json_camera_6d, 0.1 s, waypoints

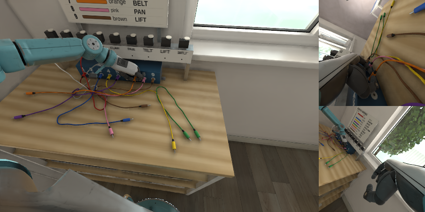R 402 35 221, -15 40 90, -26 -90 35, 10, tips 17 29 106, 18 65 107, 6 44 74. L -112 -123 636, 17 32 93, -98 -6 20, 1, tips 19 -36 106, 19 -58 108, 7 -45 62. Base. Camera 452, 0 -61 -79
{"right": {"position": [0.402, 0.035, 0.221], "rotation": [-0.953, 0.182, -0.242, -0.261, -0.899, 0.351], "gripper": 0.010, "thumb": [0.017, 0.029, 0.106], "index": [0.018, 0.065, 0.107], "middle": [0.006, 0.044, 0.074]}, "left": {"position": [-0.112, -0.123, 0.636], "rotation": [-0.116, 0.944, -0.308, -0.979, -0.056, 0.198], "gripper": 0.001, "thumb": [0.019, -0.036, 0.106], "index": [0.019, -0.058, 0.108], "middle": [0.007, -0.045, 0.062]}, "base": [0.000, 0.000, 0.000]}

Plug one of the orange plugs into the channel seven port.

{"right": {"position": [0.401, 0.034, 0.223], "rotation": [-0.952, 0.193, -0.239, -0.270, -0.896, 0.352], "gripper": 0.011, "thumb": [0.017, 0.029, 0.106], "index": [0.018, 0.065, 0.107], "middle": [0.006, 0.044, 0.073]}, "left": {"position": [-0.115, -0.129, 0.641], "rotation": [-0.109, 0.946, -0.304, -0.980, -0.050, 0.194], "gripper": 0.000, "thumb": [0.020, -0.056, 0.094], "index": [0.023, -0.039, 0.094], "middle": [0.007, -0.045, 0.062]}, "base": [0.000, 0.000, 0.000]}
